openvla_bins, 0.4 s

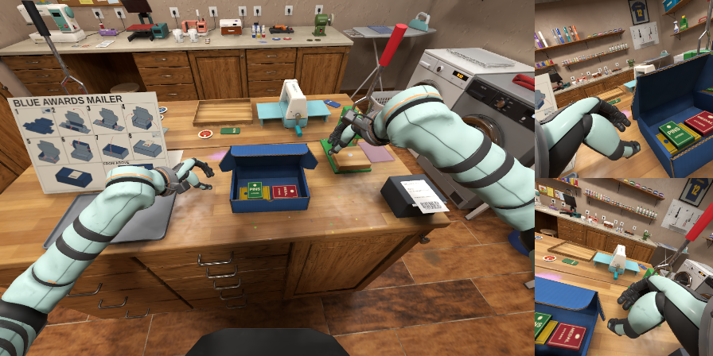R 158 -78 499, -43 50 75, 26 -73 63, 26, tips 13 20 104, 18 59 105, 3 59 105. L -158 5 556, 51 40 76, 8 86 -51, 26, tips 12 -20 105, 18 -58 106, 4 -59 106. Base. Head 0 42. Camera 540, 0 -69 -73

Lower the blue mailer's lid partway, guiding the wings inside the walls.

134 137 141 150 116 180 82 128 128 128 128 128 128 128 128 128 127 119 123 122 124 75 82 128 128 128 128 128 128 128 128 128 128 128 128 128 128
